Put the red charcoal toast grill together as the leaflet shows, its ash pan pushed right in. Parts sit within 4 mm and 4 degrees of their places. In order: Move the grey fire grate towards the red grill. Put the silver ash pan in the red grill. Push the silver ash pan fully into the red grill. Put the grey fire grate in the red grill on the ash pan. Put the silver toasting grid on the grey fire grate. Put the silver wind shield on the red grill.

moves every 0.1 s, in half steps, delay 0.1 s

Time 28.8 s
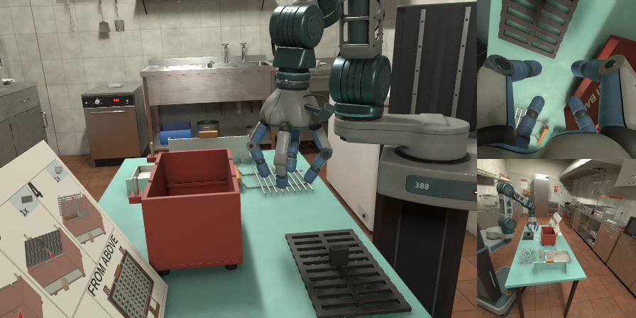C520 R517564424493600502406493533064t500458657i542500657m500542658r459500657e563465469

R433456588503536503500e504502532
R429460589503536503500e496504526
R429466589504536505500
R426474587506538505500
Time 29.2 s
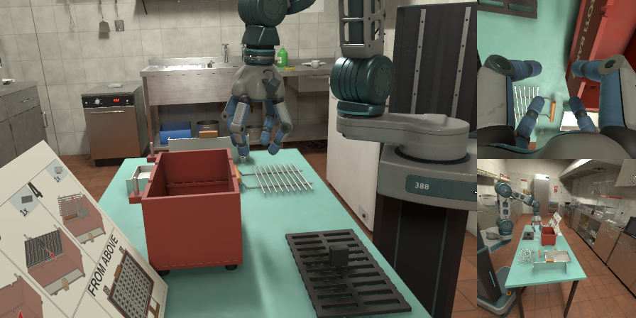C520 R502555443492600505418491556064t500458657i542500657m500542658r459500657e564465476

R424482588505538503500
R421492589503538503500
R418506588504538505500
R418518582506540505500
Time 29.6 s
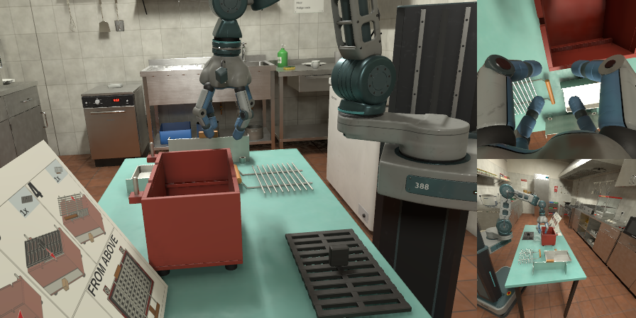C520 R486552462493599509437488577064t500458657i542500657m500542658r459500657e558466477

R418534575507540504500
R419550569507540504500
R420568558508538506500
R422580545508538506500e412554492
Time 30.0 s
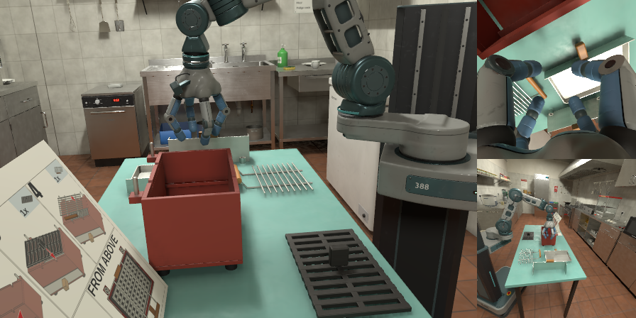C520 R469560478495599515462484591064t500458657i542500657m500542658r459500657e542471476

R429588528510536505500e412564487
R436588516509532503500
R451572503507524504500
R465554494507516504500
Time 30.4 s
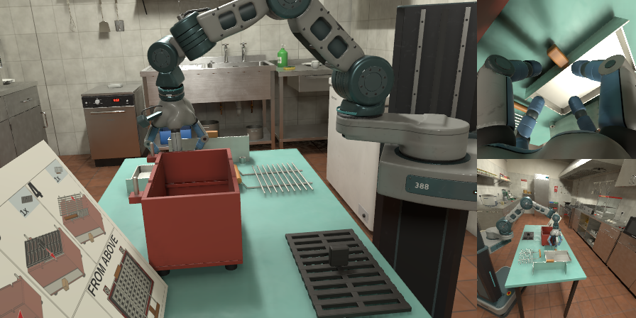C520 R455577484499598522486478597064t500458657i542500657m500542658r459500657e523484473

R483528493
R494510494
hold
hold
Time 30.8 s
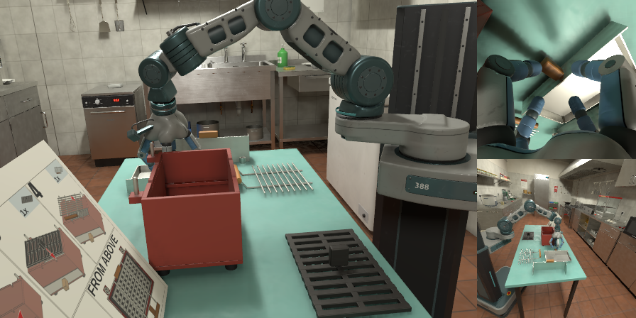C520 R452582484498597524492476597064t500458657i542500657m500542658r459500657e517490470

hold
hold
hold
R499500498
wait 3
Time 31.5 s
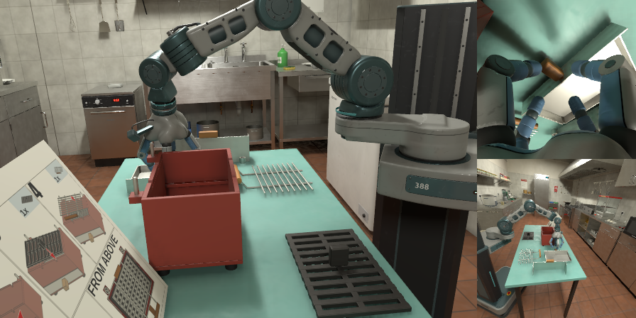C520 R452583483498597524491476597064t500458657i542500657m500542658r459500657e518490470

R500516500
R501532502
R501540502
R501538502
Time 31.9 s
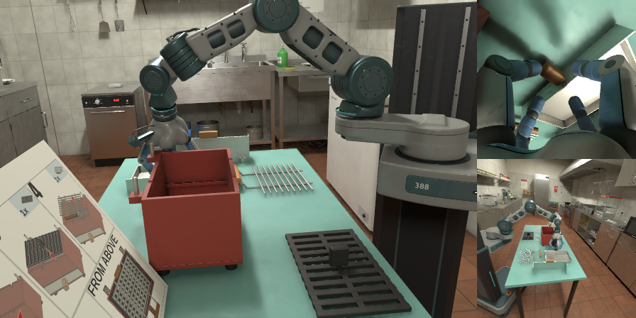C520 R452587484498597524491476597064t500458657i542500657m500542658r459500657e517491470

R502534499
R500528500
R500516500
hold
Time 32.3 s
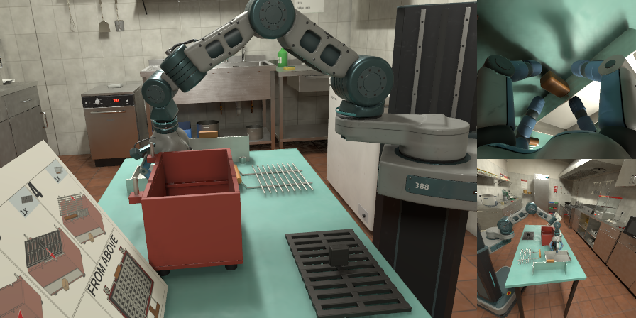C520 R452594484498597524491475597064t500458657i542500657m500542658r459500657e514494470

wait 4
R501500502
hold
hold
hold
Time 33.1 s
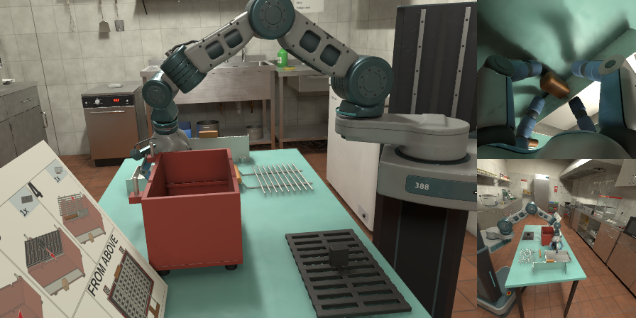C520 R452594484498597524491476597064t500458657i542500657m500542658r459500657e514494470

Rt500505500i495500500m500494500r506500500
Rt500511500i489500500m500488500r512500500
Rt500511500i489500500m500488500r512500500
Rt500511500i489500500m500488500r512500500
Rt500499500i489500500m500497500r512500500
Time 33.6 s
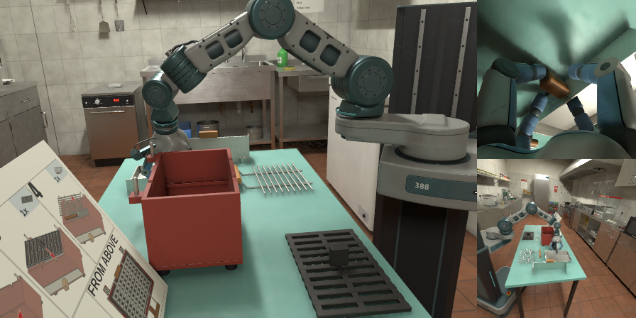C520 R452594484498597524491476597047t500467657i533500657m500533658r468500658e514494470

Ri489500500m500500499r512500500
Ri490500500r505500500
Ri496500500r502500500
Ri498500500m500498499r502500499
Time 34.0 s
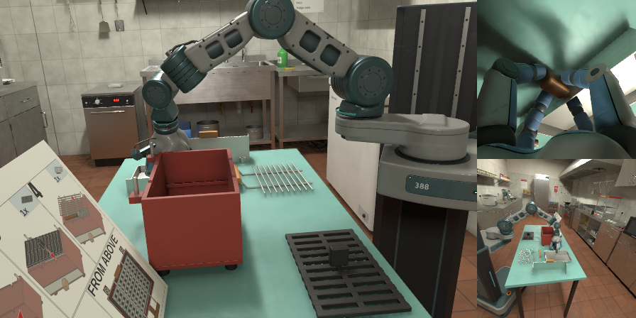C520 R452594484498597524491476597048t500466658i521500657m500533658r479500658e514494470

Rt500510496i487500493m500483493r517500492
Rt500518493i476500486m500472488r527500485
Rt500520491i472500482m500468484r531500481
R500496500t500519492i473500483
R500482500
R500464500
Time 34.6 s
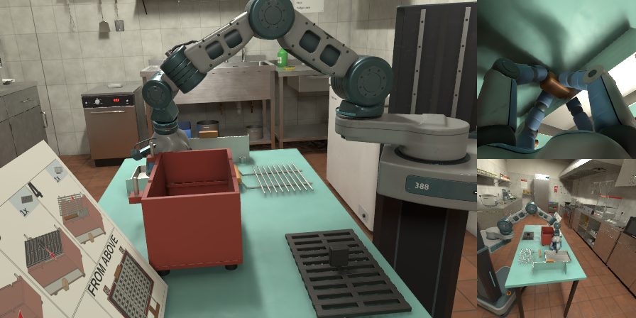C520 R452594484498597524491476597043t500469656i518500656m500530657r481500657e514494470

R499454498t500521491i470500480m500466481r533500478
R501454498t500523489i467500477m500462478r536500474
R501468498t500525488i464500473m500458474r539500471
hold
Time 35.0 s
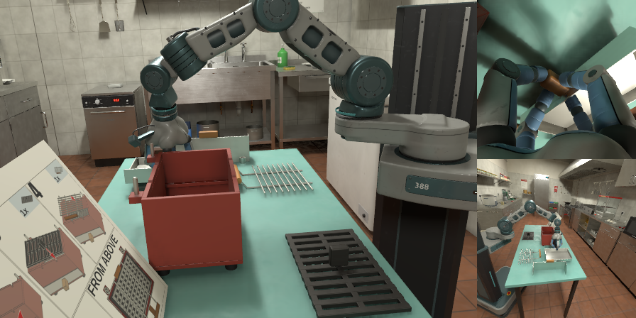C520 R452585484498597523491477597042t500470655i518500656m500531657r482500657e517491470

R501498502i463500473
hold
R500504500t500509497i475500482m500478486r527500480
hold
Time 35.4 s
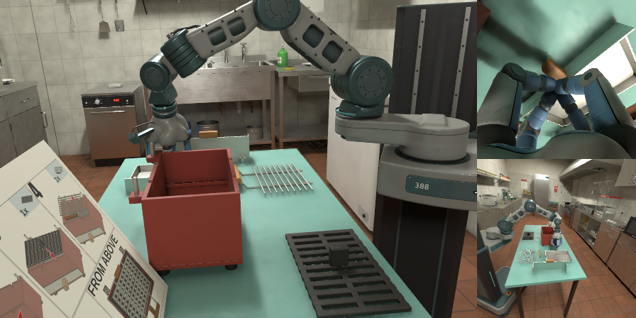C520 R452584484498597524491476597007t500486648i506500650m500512650r494500651e517490470

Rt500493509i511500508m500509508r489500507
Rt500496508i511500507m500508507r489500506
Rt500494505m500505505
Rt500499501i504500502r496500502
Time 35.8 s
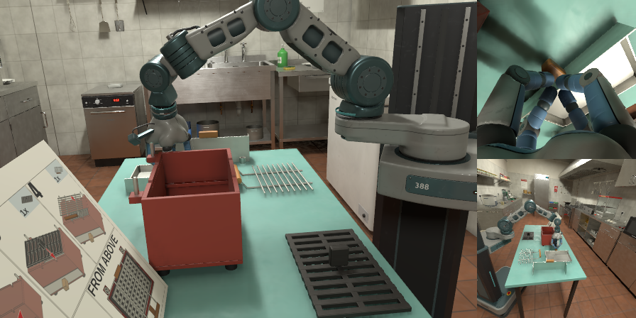C520 R452585484498597524491476597017t500482657i514500656m500518656r486500656e517490470

Rt500503498i495500497m500495497r505500497
Rt500497500i502500499m500502499r498500499
Rt500484501i517500501m500515501r483500501
Rt500477501i527500502m500524502r473500502
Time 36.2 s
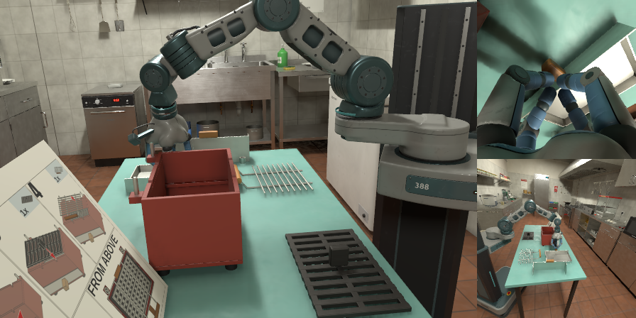C520 R452585484498597524491476597019t500480657i515500656m500518656r485500656e517490470

Rt500482500i523500501m500520501r477500501
Rt500491500
Rm500505500
hold
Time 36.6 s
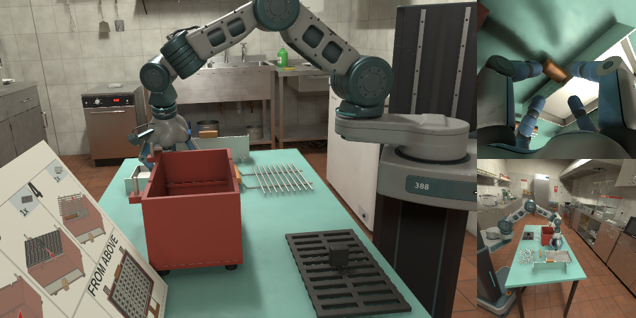C520 R452585484498597524491476597062t500459657i540500657m500540657r460500658e517490470

R500502500
R496512501500502500500
R495522504500504500500
R494530502
R498532501
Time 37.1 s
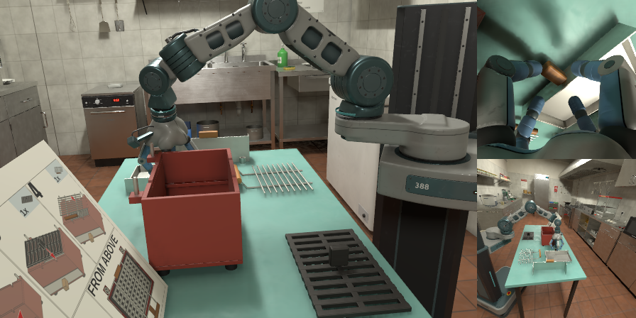C520 R451587484498597524493476597063t500459657i542500657m500541657r459500658e516492470

R500528500
R500524500
hold
hold
